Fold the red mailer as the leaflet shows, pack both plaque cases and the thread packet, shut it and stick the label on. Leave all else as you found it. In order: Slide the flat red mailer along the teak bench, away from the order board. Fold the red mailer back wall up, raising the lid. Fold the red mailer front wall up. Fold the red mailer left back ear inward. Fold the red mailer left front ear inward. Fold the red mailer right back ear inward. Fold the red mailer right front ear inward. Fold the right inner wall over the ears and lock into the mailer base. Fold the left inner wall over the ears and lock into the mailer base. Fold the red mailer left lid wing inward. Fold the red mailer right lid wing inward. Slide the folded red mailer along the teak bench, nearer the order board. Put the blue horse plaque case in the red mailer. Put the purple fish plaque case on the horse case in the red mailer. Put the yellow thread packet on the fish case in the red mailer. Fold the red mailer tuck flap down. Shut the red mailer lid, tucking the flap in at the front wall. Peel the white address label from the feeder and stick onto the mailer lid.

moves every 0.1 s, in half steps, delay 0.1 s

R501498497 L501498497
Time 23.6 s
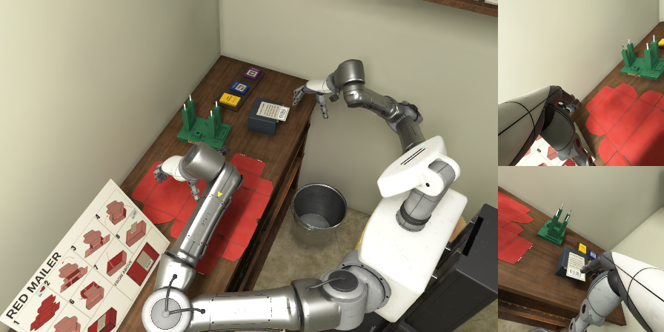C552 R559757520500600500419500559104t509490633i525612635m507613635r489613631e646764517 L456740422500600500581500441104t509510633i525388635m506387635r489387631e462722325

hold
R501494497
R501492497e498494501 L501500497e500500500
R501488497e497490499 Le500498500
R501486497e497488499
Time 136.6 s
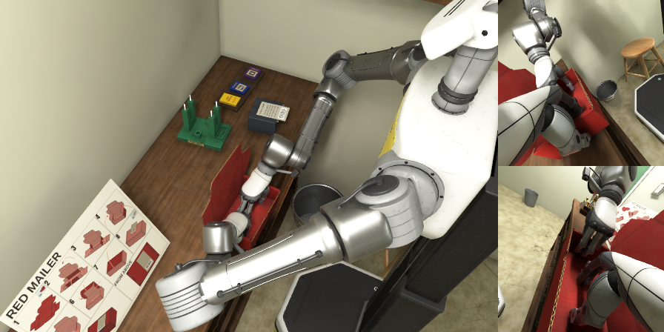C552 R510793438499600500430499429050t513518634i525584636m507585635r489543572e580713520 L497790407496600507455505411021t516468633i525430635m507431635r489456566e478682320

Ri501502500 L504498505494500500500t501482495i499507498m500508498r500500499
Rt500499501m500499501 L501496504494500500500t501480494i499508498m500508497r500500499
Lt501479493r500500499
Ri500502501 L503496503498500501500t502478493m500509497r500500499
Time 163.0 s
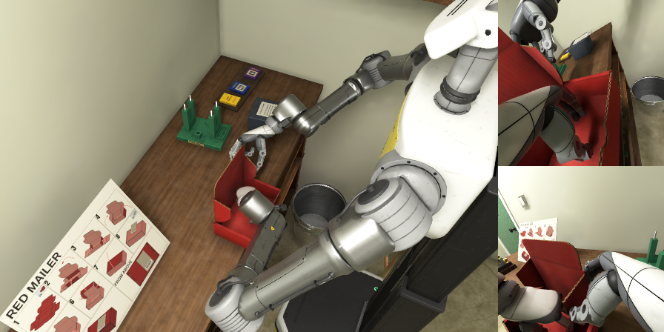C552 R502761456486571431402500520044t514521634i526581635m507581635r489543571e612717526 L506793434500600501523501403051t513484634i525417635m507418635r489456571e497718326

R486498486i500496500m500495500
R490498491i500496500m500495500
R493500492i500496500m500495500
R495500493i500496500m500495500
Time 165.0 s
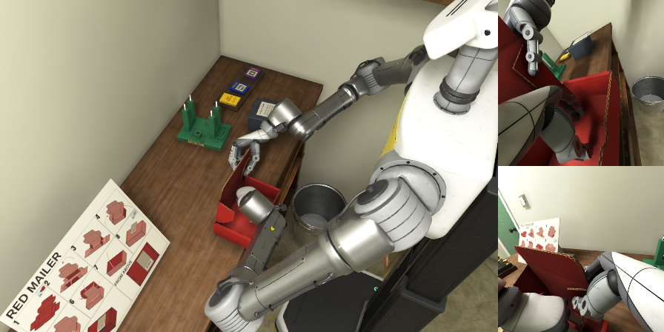C552 R498761451485571431402500520005t516536632i524558633m506557633r489544564e608721523 L506793434500600501523501403051t513484634i525417635m507417635r489456571e497718326

Rt496513496
Rt497517494i499492497m499488494r500501499
Rt497514496i499494498m499491496
R500500500t499505499i500498500m499497499
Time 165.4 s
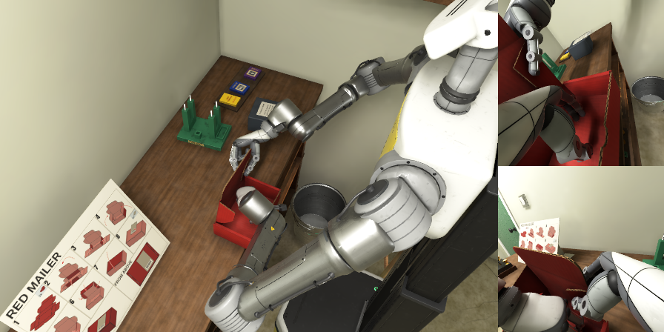C552 R498761452485571431402500520005t516535633i525557634m508556634r489545561e609721523 L506793434500600501523501403051t513484634i525417635m507417635r489456571e497718326

Rt500500499i500501500m499500500r500499500
R500500500t500500499i500501500m500501500
Rt500499500i499501500m500502500
R501498502i499501500
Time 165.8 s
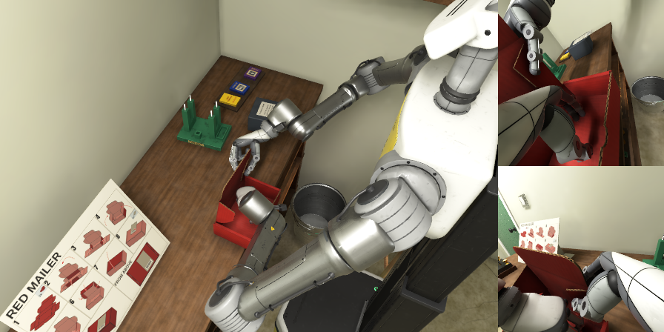C552 R498761452486571431402500520008t516533633i525558635m508557635r489545561e608720523 L506793434500600501523501403051t513484634i525417635m507417635r489456571e497718326

Rt500498500i500503500m500503500
R501500502t499494500i500511500m500510500r500500503
R501500502t498489500i501517500m500515499r500499506
R503498503t498486500i500520499m499521499r500498507
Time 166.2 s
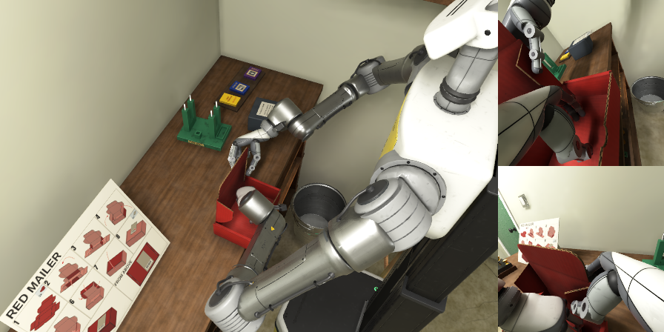C552 R498761452486571431402500520017t515529633i525563635m508562635r489545561e609720523 L506793434500600501523501403051t513484634i525417635m507417635r489456571e497718326

R506498504t497484500i500514500m499516500r500499506
R506500506t498485499m499510501r500500505
R508500510t498489500
R512500515t499496500
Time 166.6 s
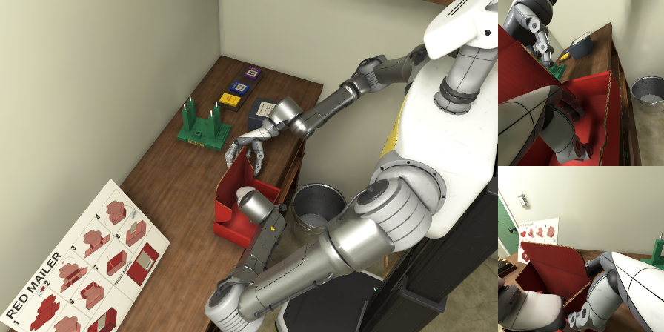C552 R500761454486571431402500520058t512509633i525583635m507583635r489543570e610719524 L506793434500600501523501403051t513484634i525417635m507417635r489456571e497718326

R514500521t501504501
R515498537501500502500t501507500
R517494553501500504500t501506500
R519484559502500506500t501504500
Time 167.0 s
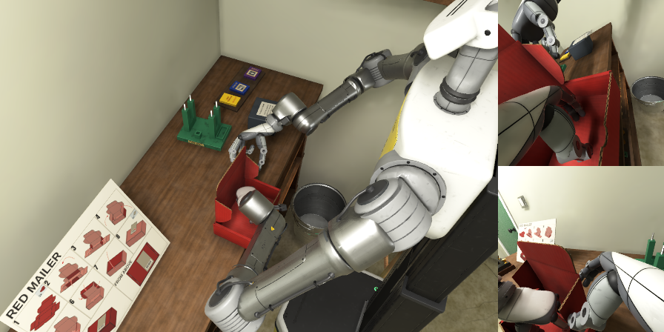C552 R503761460485571431402499520056t512511634i525583635m506583635r489544571e613716527 L506793434500600501523501403051t513484634i525417635m507417635r489456571e497718326

R517478553501500508500t500503500
R511484532500500506500t500503500
Rt500503500
Rt500503500
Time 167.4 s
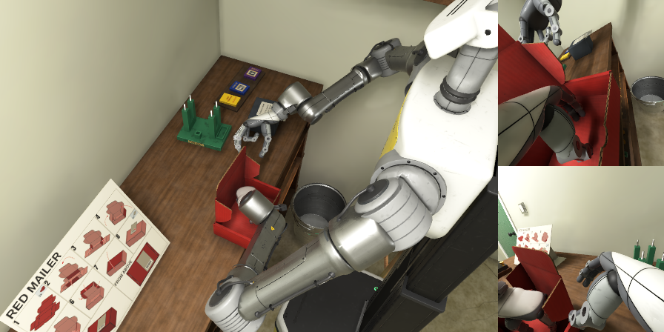C552 R506757470482571432402494520052t513515634i525583635m506583635r489544571e619709533 L506793434500600501523501403051t513484634i525417635m507418635r489456571e497718326

hold
R501500502502500499500t500499500i501503500m500503500 L499514492
R504500522511504496500t499495500i501507500m500507500 L490508484
R507502542518508491500t499491500i500510500m500510500 L477502478e490486484
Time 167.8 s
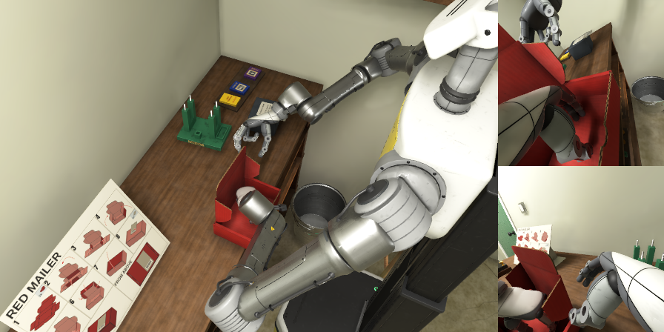C552 R506758470482572433402494521053t513516634i526585635m506585635r489544571e620709533 L506793434500600501523501403051t513483634i525416635m507417635r489456571e497718326

R508504552522508490500t498489500i500511500m500511500 L464502489500498500500e484482497
R508504552524508489500t498489500i500511500m500511500 L455502505e483484512
R511504554524510489500t498491500i500509500m500509500 L450502516500498500500m500499500e482484521
R510504552524510489500 L453502517500496500500e481484524
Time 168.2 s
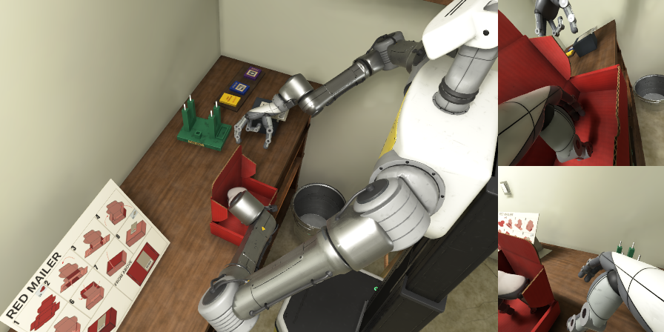C552 R507759483484583447404498526079t511504634i526599635m507599635r489544571e621705536 L498793434500600501523501403050t513482634i525416636m507417635r489456571e494715325

R508504552524510489500 L453502517e481486524
R508504552524510489500 L451502517
R508506552524508491500 L451502517
R508506552524508491500 L453502517500498500500
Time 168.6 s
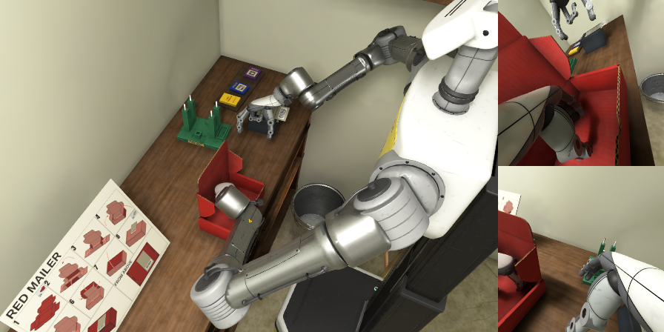C552 R509761494487591461406500533087t510500634i526602635m507602635r489544571e622701538 L489793438500600501524501403050t513482634i525416636m507416635r489456571e490711331

R508506552524510489500e491482510 L453502517
R508504552522510490500 L451502517500498500500
R505506551520508491500 L453502517500496500500
R504506552518506491500 L457500517
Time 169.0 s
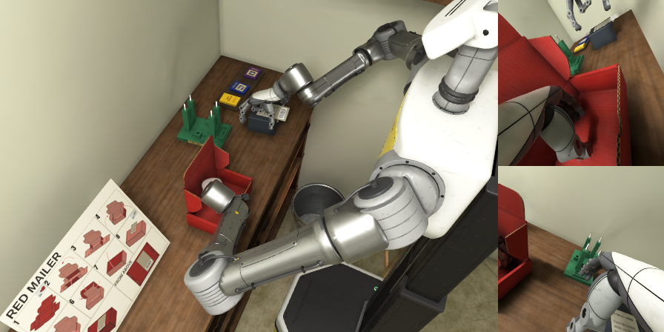C552 R511762508492598480408501540087t510500634i526602635m507602635r489544571e621697540 L477793443500600501526501403050t513482634i525416636m507416635r489456571e487708336

R502506554517506494500 L481486511
R500506555515506495500 L507470508
R500506553511504496500 L519460506t500501500r500501501
R500504553509504497500 L521454505
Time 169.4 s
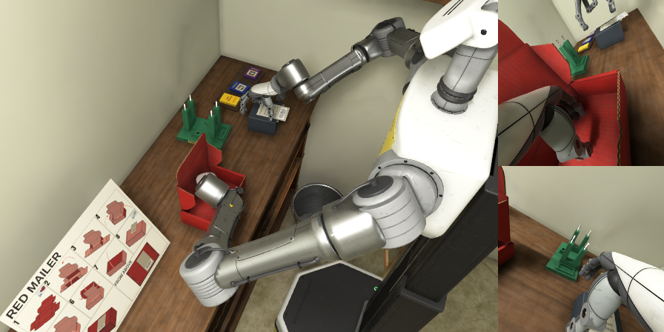C552 R511764521496600491410501544087t510500634i526602635m507602635r489544571e620695541 L474789446500600501527500404051t513482634i525415636m507416635r489456571e484705339

R496504554508504497500 L521436499e480464492
R492506556506502498500 L523420488e476452481
R492506556504502499500 L537434461e487466458
R494506555504502499500 L554460438e504486439
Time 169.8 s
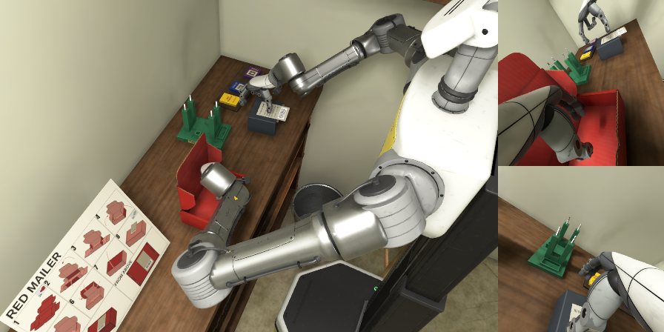C552 R510766532498600495411501546087t510500634i526602635m507602635r489544571e619693542 L478777445500600501527501404051t513483634i525415636m507416635r489457572e481699336

R493504553504500499500 L558478420e514496427
R493504553504500501500 L548486413e519492421
R494506555504502501500 L516496407e516478420
R494506555504502499500 L485500405e514462419
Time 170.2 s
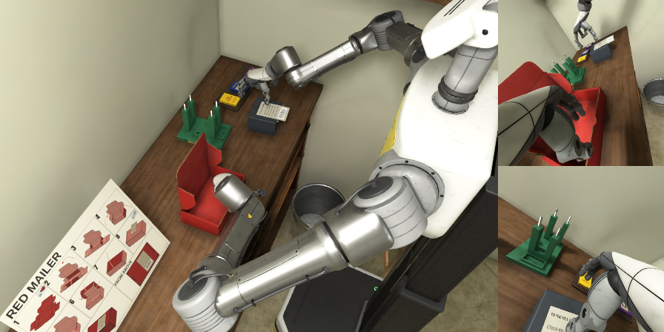C552 R509768545499600497411501546087t510500634i526602635m507602635r489544571e617690543 L489770430499600501527501404051t513483634i525415636m507416635r489457572e484697320

R497508556504502499500 L468502403e512454421
R499506556 L460500406e514450427
R501504557503502501500 L458494407501492497500e521454429
R504504558503504501500 L458486411506480498500e531462427
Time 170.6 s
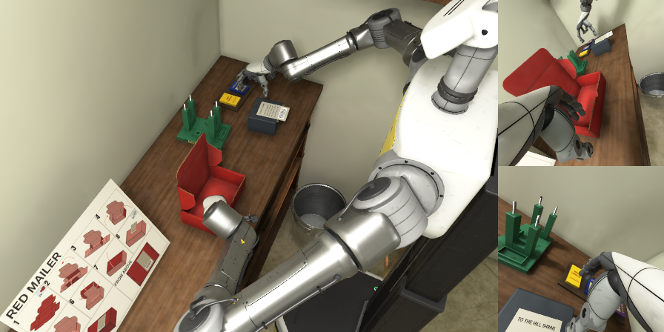C552 R508770557500600499412501547087t510500634i526602635m507602635r489544571e615689543 L483770410500600501527501404051t513483634i525415636m507416635r489457572e487688303

R509506556502504499500 L460474419509462495500e544480427
R509506556 L460462429511444494500e554496430
R511506555502504499500 L460458436513436493500
R511506555 L462456441514434493500
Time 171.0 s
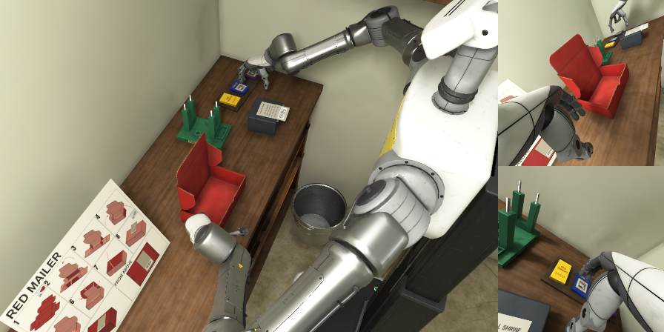C552 R509772572500600500413500549087t510500634i526602635m507602635r489544571e612687544 L473764391502600509557506418051t513483634i525415636m507416635r489457572e497683286

R512506557501504502500 L464456441513434495500
R512504553501504502500 L466458446513438495500
R509502531 L480474467508462497500
R503500509 L493492487502486499500
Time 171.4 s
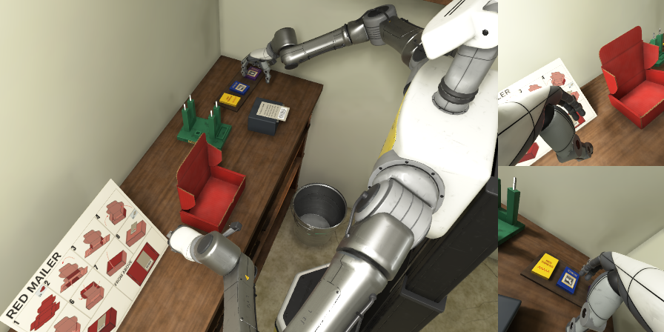C552 R512773584500600500414500551087t510500634i526602635m507602635r489544571e610686544 L465755380501598519587509452051t513483634i525415636m507416635r489457572e507682276

hold
hold
hold
hold
R506496498 L504498499
